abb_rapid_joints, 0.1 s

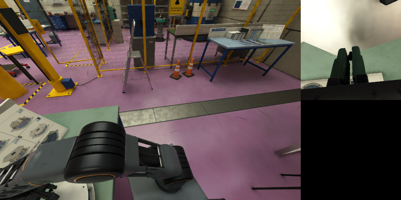R joints -72 33 87 0 60 -168, 222 485 129, 1 0 -100, -86 50 0, 9. Torso joints 494. Base. Camera 12 130 674, 63 -32 -71, -45 -89 0
MoveAbsJ [-71.6,32.8,86.9,-0.2,60.1,-168.0], vmax, fine, tool0;
g_MoveTo 8.7;
Set_torso [494.0];
Set_base [0.0,0.0,0.0];

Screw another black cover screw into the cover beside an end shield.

MoveAbsJ [-72.1,33.5,87.2,-0.2,59.0,-169.1], vmax, fine, tool0;
g_MoveTo 0.0;
